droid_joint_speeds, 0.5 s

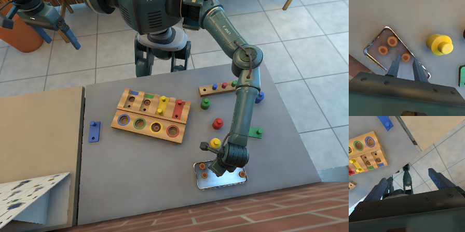R joints 137 49 -106 111 -55 98 -120, 364 -203 315, 0 0 -100, 0 -100 0, 110. L joints 90 45 -106 46 -78 78 -118, 578 453 43, 1 -2 -100, -89 46 -1, 33. Torso joints 390. Base. Camera 694 323 728, -36 -13 -92, -28 96 -3

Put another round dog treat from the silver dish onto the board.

[0.00, 0.00, 0.00, 0.00, 0.00, 0.00, 0.00, 0.00, -0.02, -0.01, 0.00, -0.02, 0.00, -0.02, -0.01, 0.70, 0.000, 0.000, 0.000, 0.000]
